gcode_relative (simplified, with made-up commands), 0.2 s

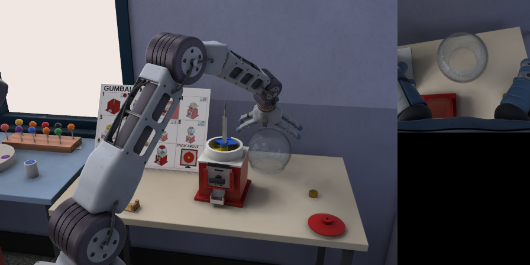R 976 -364 164, 55 -8 -83, -14 -99 0, 126, tips 19 -101 127, 18 103 128, -18 102 129, -18 -102 129. Base. Camera -308 -373 728, 89 18 -41, 19 -98 -1

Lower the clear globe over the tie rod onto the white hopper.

G91 G1 X2.7 Y0.6 Z-9.6
